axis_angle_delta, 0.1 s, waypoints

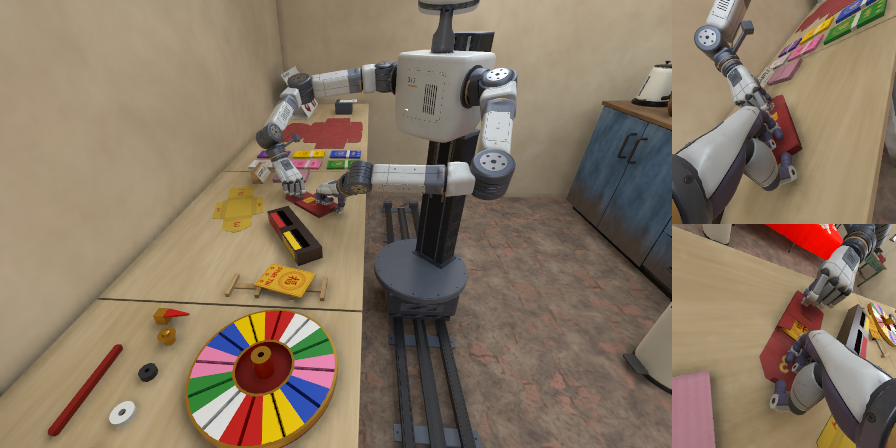R 555 -200 -3, 0 -8 -100, -6 99 -8, 18, tips 17 23 107, 17 67 106, 6 43 74, -10 40 66, -21 39 60. L 525 -24 5, 1 -25 -97, -3 97 -25, 12, tips 17 -28 106, 17 -66 107, 6 -43 74, -10 -40 66, -22 -39 60. Base. Camera 1077 698 525, -52 -66 -54, -77 64 -4

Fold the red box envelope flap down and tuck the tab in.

right position: 0.0 0.4 -0.6; rotation: 0.99 0.10 0.00 4.9; gripper: 1.9; thumb: 0.0 0.2 -0.1; index: -0.2 0.7 0.4; middle: 0.0 0.0 0.0; ring: 0.0 0.0 0.0; little: 0.0 0.0 0.0
left position: 0.1 -0.1 -0.7; rotation: 0.85 0.11 -0.51 0.4; gripper: 1.3; thumb: 0.0 0.0 0.0; index: -0.2 -0.4 0.4; middle: 0.0 0.0 0.0; ring: 0.0 0.0 -0.1; little: 0.0 0.0 0.0
base: 0.0 0.0 0.0
